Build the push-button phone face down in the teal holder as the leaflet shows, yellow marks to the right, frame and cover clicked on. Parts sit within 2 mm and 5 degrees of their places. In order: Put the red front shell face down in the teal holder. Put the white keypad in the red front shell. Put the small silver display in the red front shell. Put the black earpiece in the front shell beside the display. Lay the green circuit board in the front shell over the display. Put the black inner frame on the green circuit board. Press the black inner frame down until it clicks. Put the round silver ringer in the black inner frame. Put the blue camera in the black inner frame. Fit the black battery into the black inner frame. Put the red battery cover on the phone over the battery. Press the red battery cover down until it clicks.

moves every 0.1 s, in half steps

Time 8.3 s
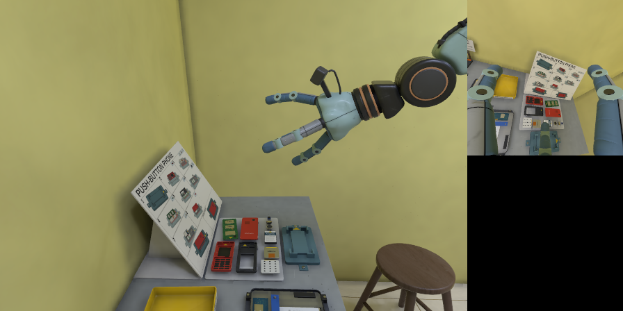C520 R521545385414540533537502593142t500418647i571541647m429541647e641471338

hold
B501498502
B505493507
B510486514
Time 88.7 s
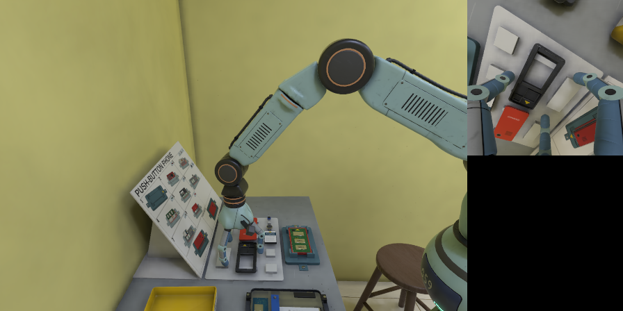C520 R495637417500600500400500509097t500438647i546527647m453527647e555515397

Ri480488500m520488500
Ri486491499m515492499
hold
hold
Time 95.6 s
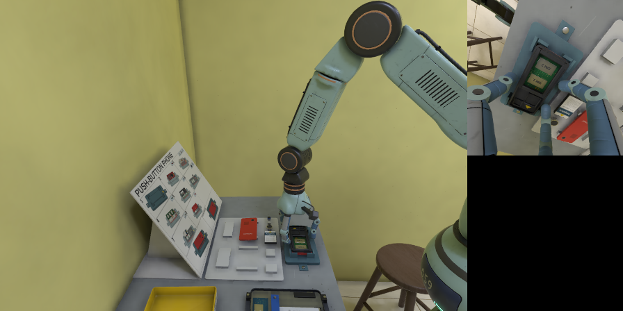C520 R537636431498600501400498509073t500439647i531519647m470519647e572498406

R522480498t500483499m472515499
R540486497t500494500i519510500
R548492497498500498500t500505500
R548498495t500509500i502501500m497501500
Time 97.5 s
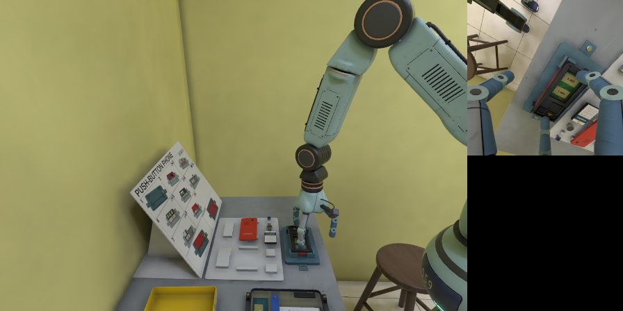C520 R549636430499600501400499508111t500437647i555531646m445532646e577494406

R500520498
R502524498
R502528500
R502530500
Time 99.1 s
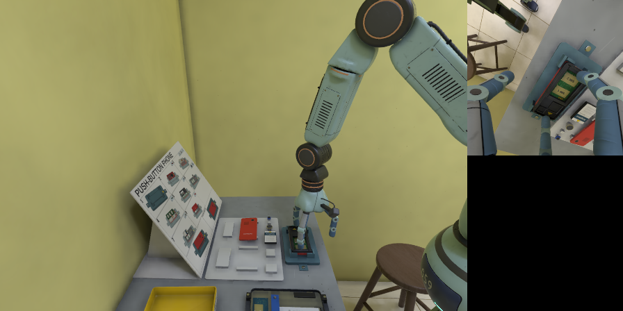C520 R549635430499600500400499508111t500437647i555534649m446533648e578494406

Ri500499498
Ri500498498
R500500500m499500499
hold
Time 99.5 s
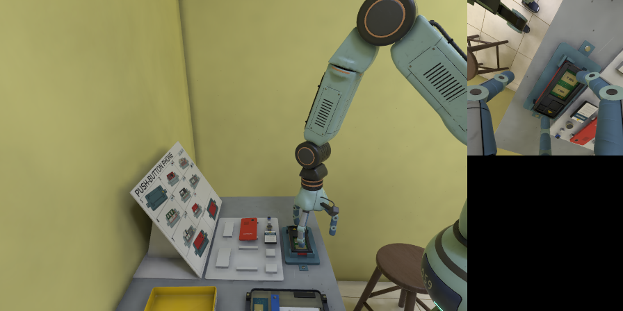C520 R549634430500600500400500508110t500437647i554532647m446532647e578493405

hold
hold
R500500500
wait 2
Rt500499500i501501500m499500500
Rt500494501i505503501m495502501
Rt500487501i511506501m489506501
Rt500487501i514508500m486508500
Rt500487499i511506499m489506499
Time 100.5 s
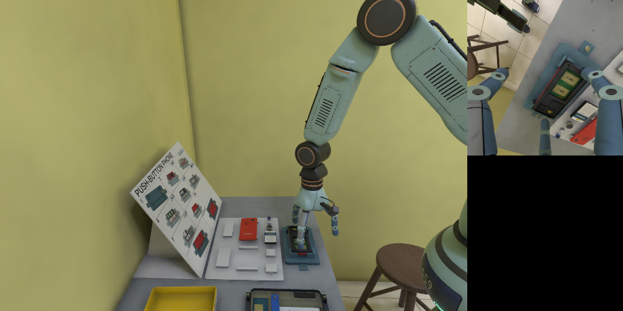C520 R549634430500600500400500508134t500425648i565537647m435538648e578493405

hold
hold
Ri501501500
hold
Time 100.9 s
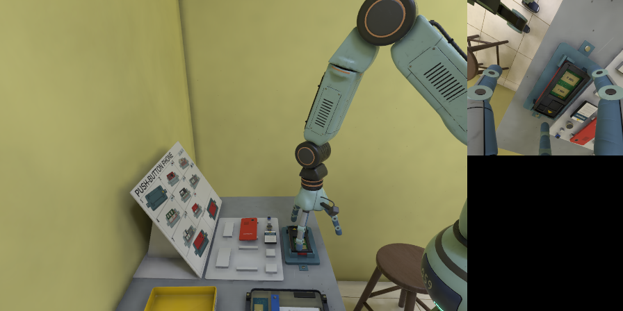C520 R549634430500600500400500508142t500418646i571541646m429540647e578493405

R498496502500502500500t500513500i489494500m510494500
R494486505i489494500
R483480512500506500500t500511500i490494500m510495500
R465482526500512500500t500507499i491495499m509495499
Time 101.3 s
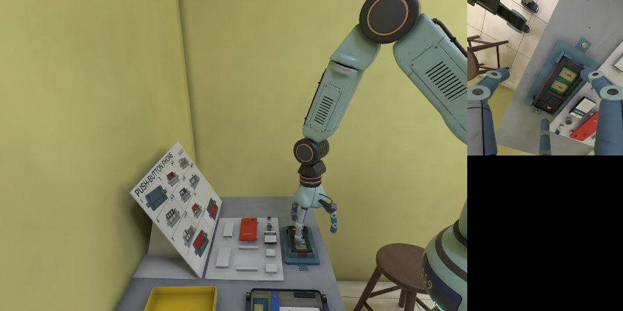C520 R548632431500600500401500511124t500430647i560535647m439535647e579492405

R444490543500520500500t500506500i490494500m510495500
R428498555500526500500t500505500i490494500m510494500
R420504559500528500500t500506500i489494500m510494500
R420512559500526500500t500507500i490494500m510494500
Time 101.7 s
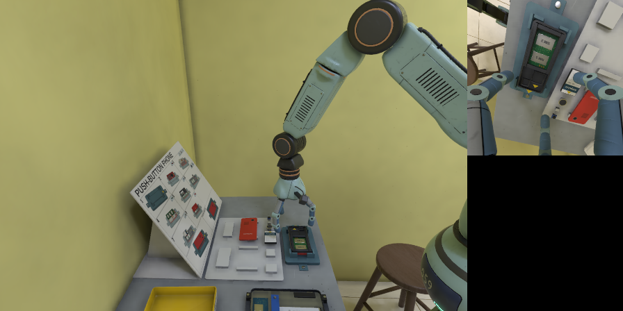C520 R533630442500600500404500528102t500437647i549528647m450529647e574498410

R431522552500524500500t500508500i490494500m510494500
R450530538500518502500t500508500i490494496m510494497
R466528524502512502500t500509500i490494493m510494494
R483522510t500509500i489494489m510494490
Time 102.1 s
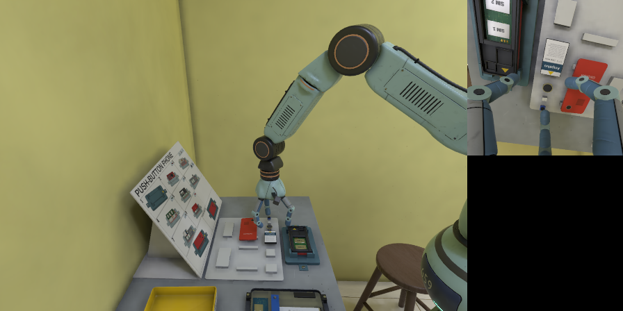C520 R522636451500600500409500541076t500447647i536521643m463521644e567508415

R494514503t500509500i489494489m511494488
Rt500512494i490494493m510494492
Rt500512490i491494496m509495495
Rt500512488i492495499m509495499
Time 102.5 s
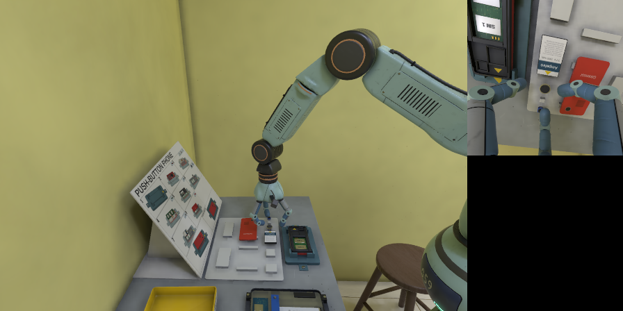C520 R521638452500600500409500542048t500461642i524514633m475514633e566510416

Rt500511491i495497499m505497499
Rt500509495i495498500m505497500
Rt500507498m503498500
Rt500505499i498499500
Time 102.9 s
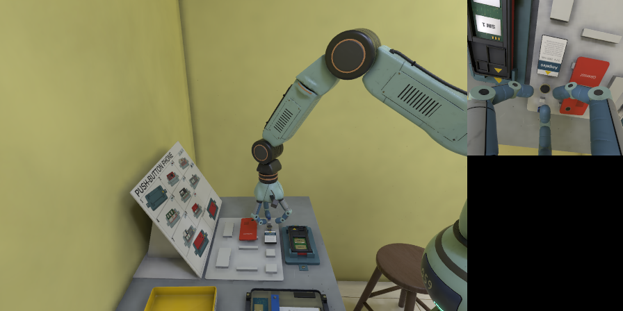C520 R521638452500600500409500541032t500472633i519511633m481511633e566510416

Rt500505500i499499500
hold
Rt500505498i495497497m505497497
Rt500503500i499500500m501500500
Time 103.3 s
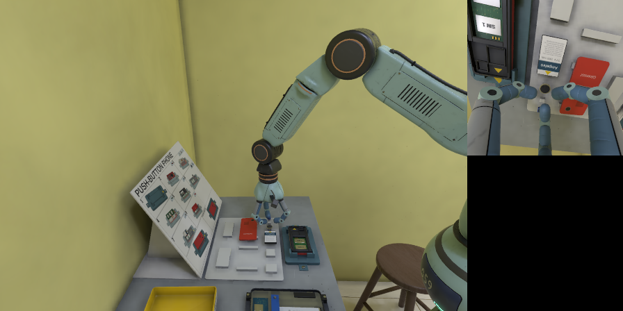C520 R521638452500600500409500541024t500478633i516509632m483509632e566510416

Rt500504498i494497497m506497497
Rt500501501i502501501m498501501
Rm498501501
hold
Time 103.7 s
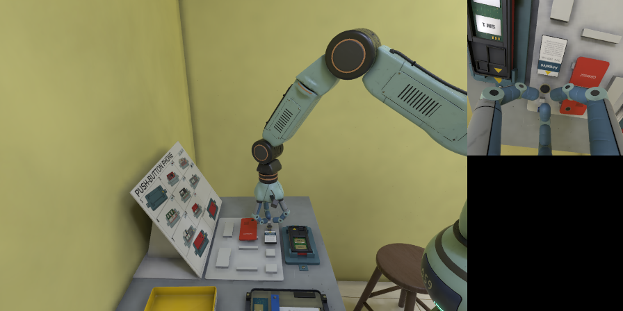C520 R521638452500600500409500541021t500481632i515509632m484509632e566510416

Ri502501501
hold
R500506500
R500516502
R498522502
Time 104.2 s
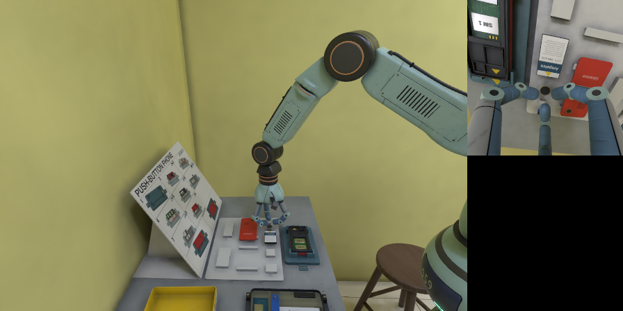C520 R521640452500600500409500541022t500481633i517510632m483509633e566511416

R498524500
R500520500
R500512500
R500506500
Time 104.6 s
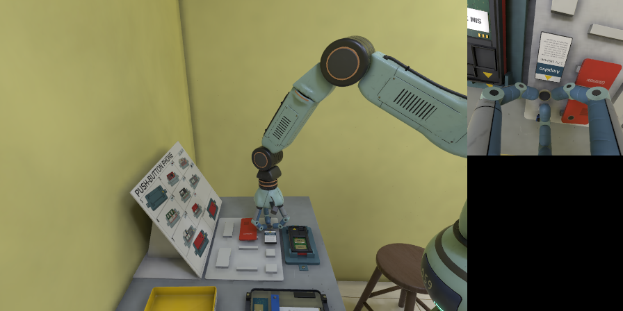C520 R521643452500600500409500541022t500481633i517510632m483509633e564513417

hold
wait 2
Rt500505500i496498500m504498500
hold
Rt500505500i496498500m504498500
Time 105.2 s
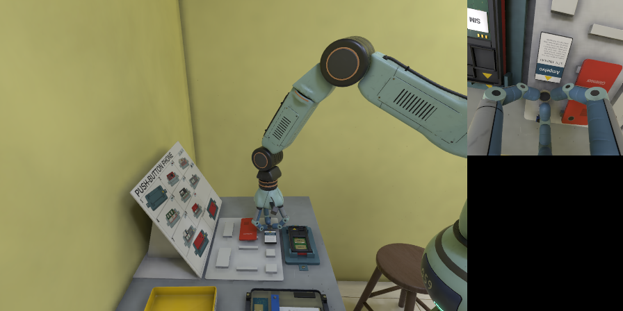C520 R521643452500600500409500541017t500484633i514508633m486508633e564514417

Rt500502500
Rt500501499i497498498m503498498
R500502500t500503497i496497496m505497496
hold
Rt500503498i496498497
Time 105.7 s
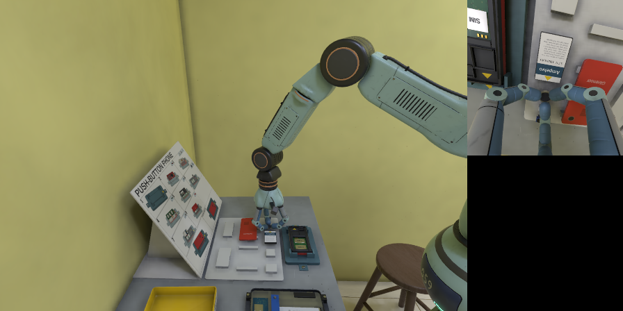C520 R521644452500600500409500541015t500485632i514508632m487508632e564514417

Rm504498497
hold
hold
R500490500
R502480500
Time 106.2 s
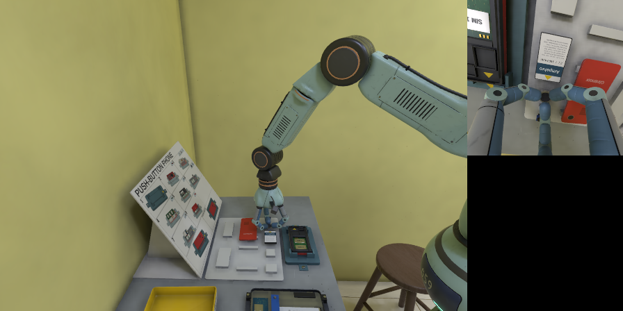C520 R521642452500600500409500541015t500485632i514508632m486508632e564513417

R507466495
R515456488
R537456474
R556466461
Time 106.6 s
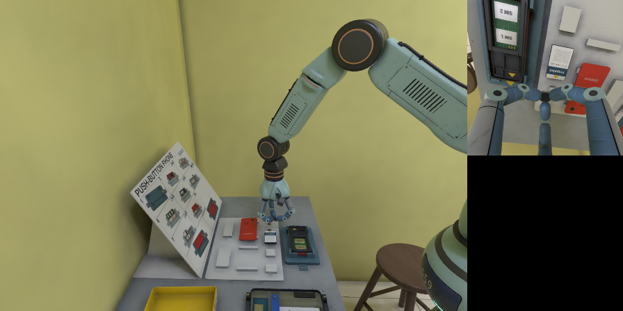C520 R527634448500600501409499541015t500485632i514508632m486508632e569505414

R565484456
R563502457
R550518464
R532526476
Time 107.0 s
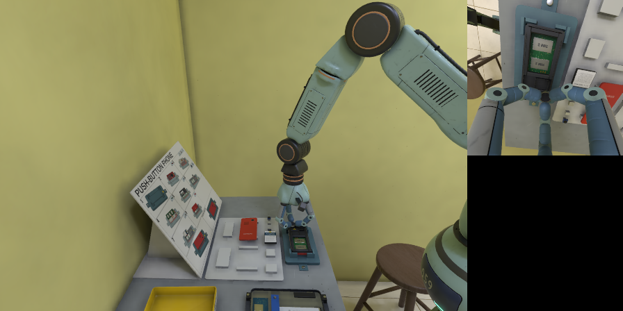C520 R539635439500600501409499541015t500485632i514508632m486508632e574498410

R515526490
R506518497
R500508500
hold
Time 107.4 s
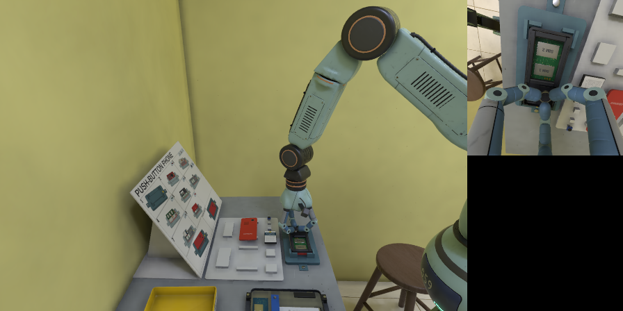C520 R540638438500600501409500541015t500485632i514508632m486508632e573500410

hold
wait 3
R500504498
R500508498
hold
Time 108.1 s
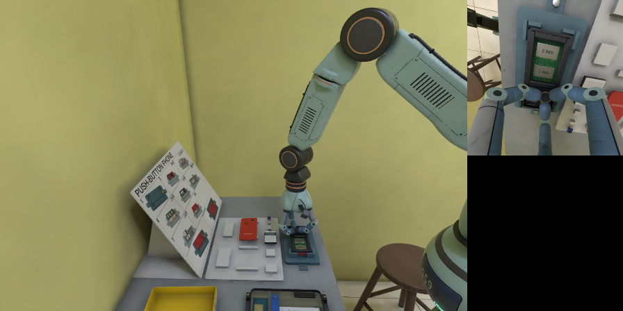C520 R540639438500600500409500541015t500485632i514508632m486508632e572500411

R500502500
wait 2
Rt500501499i498499499m502499499
Rt500501500i499500500m501500500
Rt500498500i502501500m498501500
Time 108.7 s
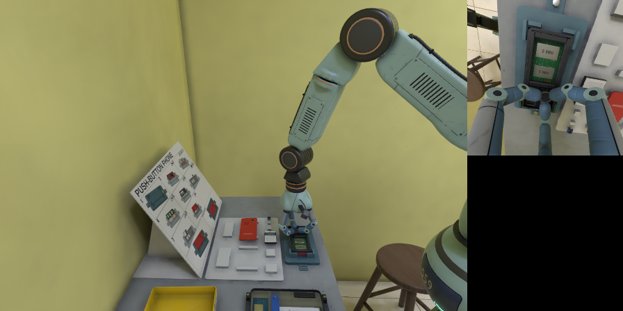C520 R540639438500600500409500541015t500485632i514508632m486508633e572501411

Rt500496500i503502500m497502500
hold
Rt500497500
hold
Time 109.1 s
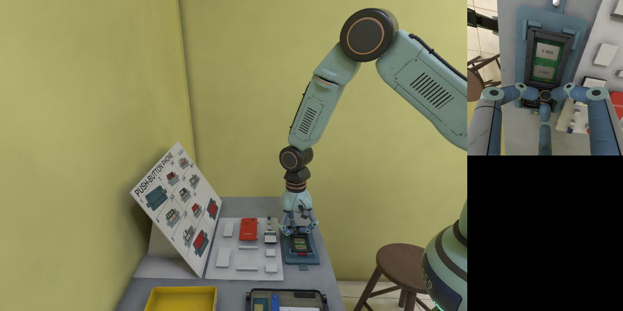C520 R540639438500600501409500541023t500480632i517510632m483510633e572501411

Rm499500500
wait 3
R500496500
R500490500
R502484500
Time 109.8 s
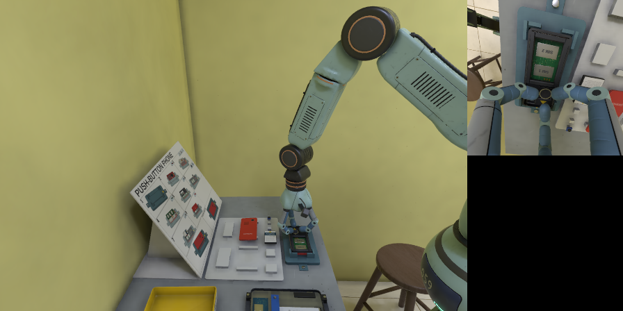C520 R540638438500600501409500541023t500480632i517510632m483510633e573500410

R502480500
R500476500
R500480500
R500490500
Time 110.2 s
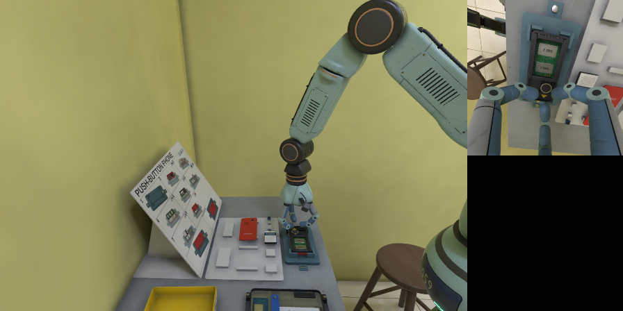C520 R540634438500600501409500541023t500480632i517510632m483510633e575497409

hold
hold
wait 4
R498492502t500502499i498499499m502499499
R493484509500496500500t500504498i495497497m505497497
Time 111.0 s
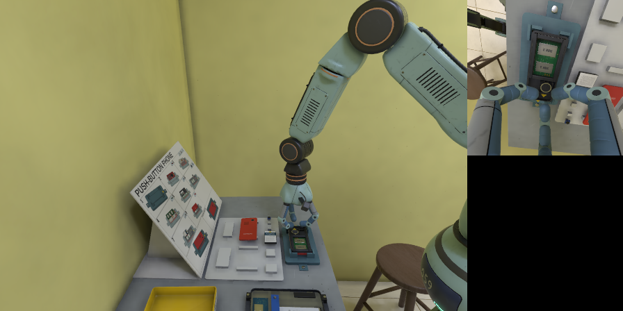C520 R540633438500600500409500541023t500481632i517510632m483509632e575497408

R481484526500490500500t500502499i498499499m502499499
R469488546500486500500t500500501i501500501m500501501
R457496563500480500500
R450502576500474500500
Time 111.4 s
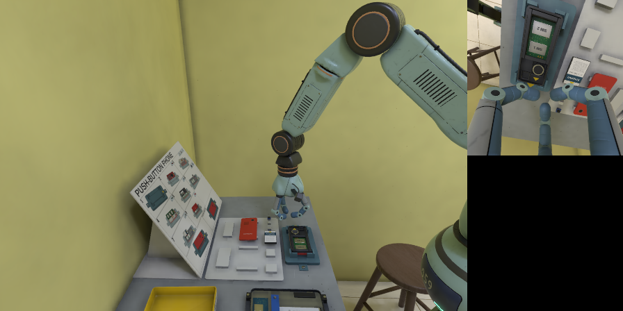C520 R534630447500600500405500532019t500482632i515509632m485509632e574499412

R449510578500472500500
R452518572500476500500m499500500
R460526557500482502500
R472530539500486502500
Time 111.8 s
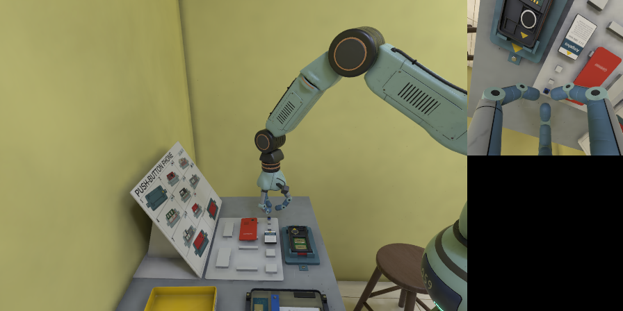C520 R524634463500600500401500514020t500482632i516509632m484509633e569510421

R486524522
R493518509
R498508502
hold
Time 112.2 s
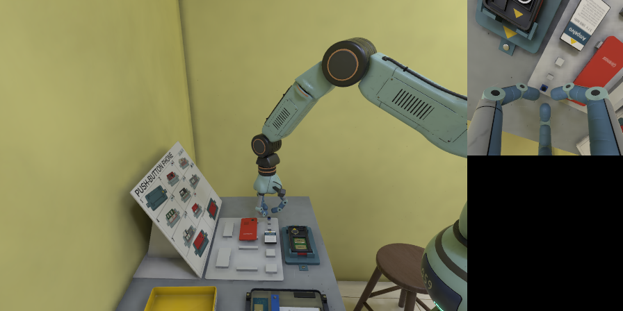C520 R522638466500600500401500511021t500482632i516509632m484509633e567514423

R500500500500498500500
hold
hold
hold
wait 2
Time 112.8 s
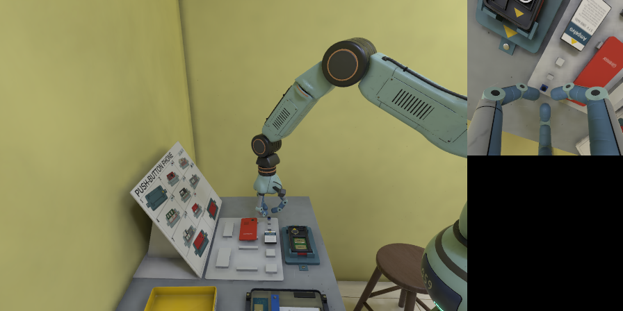C520 R522638466500600500401500510021t500482632i516509632m484509633e567514423

R502508500500498500500
R502518500502494500500
R500522500502494500500
R500522500500496500500
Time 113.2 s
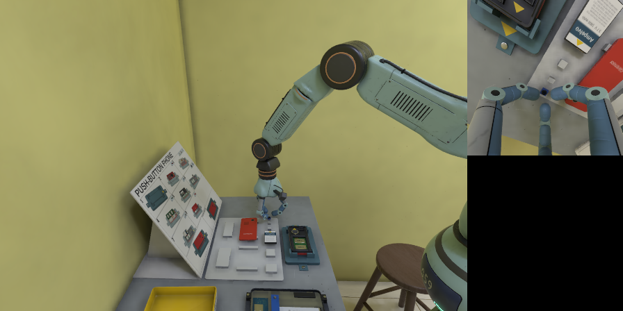C520 R522641466500600501400500507021t500482632i516509632m484509633e566516424

R500518500
R500512500
hold
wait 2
Rt500505500i496498500m504498500
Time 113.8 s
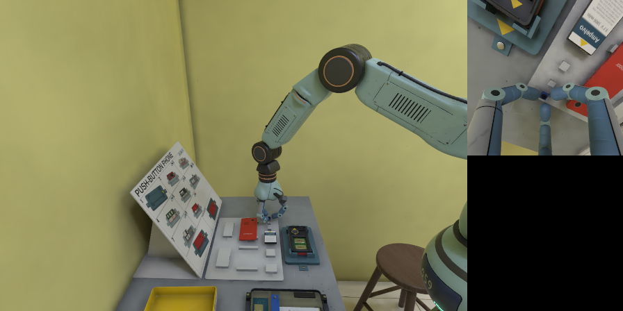C520 R522643466500600500400500507021t500482632i516509632m484509633e566518424

hold
Ri496498500m504497500
Rt500504500i496498500m504497500
Rt500504500i496498500m504497500
